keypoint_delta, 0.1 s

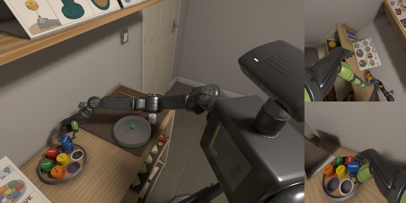R -385 705 528, -9 68 -73, -99 -1 12, 40, tips 15 19 124, 24 74 126, 6 74 125, -10 42 56, -22 42 51. L 24 496 -61, -63 10 77, 72 -30 62, 96, tips 15 12 123, 21 -106 124, 4 -106 125, -13 -107 122, -28 -104 102. Base. Camera 795, 3 64 76, 100 -4 0

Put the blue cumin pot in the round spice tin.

R494516499483493495513493492t501517497i499493499m500491497r500500500l500500500 L501500500499500500499500500 B500500500
